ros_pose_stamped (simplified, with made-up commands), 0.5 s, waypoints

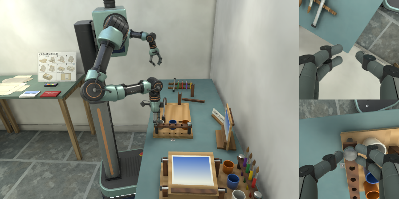R 226 -321 101, 0 0 -100, 30 95 0, 20, tips 0 -19 144, 12 19 146, -12 18 146. L 372 422 192, 15 3 -99, -97 -21 -15, 22, tips 0 20 146, 12 -19 147, -12 -19 146. Base. Camera 83 -1252 767, 11 87 -48, 99 -16 -6
right_pose: {position: {x: 0.2264, y: -0.3207, z: 0.1013}, orientation: {x: -0.150, y: -0.989, z: 0.002, w: 0.000}}
right_gripper: {position: 0.0199}
right_thumb: {thumb_x: 0.0000, thumb_y: -0.0186, thumb_z: 0.1439}
right_index: {index_x: 0.0115, index_y: 0.0187, index_z: 0.1463}
right_middle: {middle_x: -0.0115, middle_y: 0.0182, middle_z: 0.1463}
left_pose: {position: {x: 0.3723, y: 0.4223, z: 0.1922}, orientation: {x: -0.776, y: 0.626, z: -0.047, w: 0.059}}
left_gripper: {position: 0.0219}
left_thumb: {thumb_x: 0.0000, thumb_y: 0.0200, thumb_z: 0.1455}
left_index: {index_x: 0.0115, index_y: -0.0189, index_z: 0.1468}
left_middle: {middle_x: -0.0115, middle_y: -0.0189, middle_z: 0.1464}
base: {forward: 0.0000, left: 0.0000, turn_left: 0.000}

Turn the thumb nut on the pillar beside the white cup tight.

right_pose: {position: {x: 0.2289, y: -0.3201, z: 0.1012}, orientation: {x: 0.419, y: -0.908, z: 0.002, w: 0.000}}
right_gripper: {position: 0.0188}
right_thumb: {thumb_x: 0.0000, thumb_y: -0.0174, thumb_z: 0.1437}
right_index: {index_x: 0.0115, index_y: 0.0175, index_z: 0.1469}
right_middle: {middle_x: -0.0115, middle_y: 0.0182, middle_z: 0.1462}
left_pose: {position: {x: 0.3725, y: 0.4225, z: 0.1920}, orientation: {x: -0.776, y: 0.626, z: -0.047, w: 0.059}}
left_gripper: {position: 0.0216}
left_thumb: {thumb_x: 0.0000, thumb_y: 0.0198, thumb_z: 0.1457}
left_index: {index_x: 0.0115, index_y: -0.0189, index_z: 0.1467}
left_middle: {middle_x: -0.0115, middle_y: -0.0191, middle_z: 0.1463}
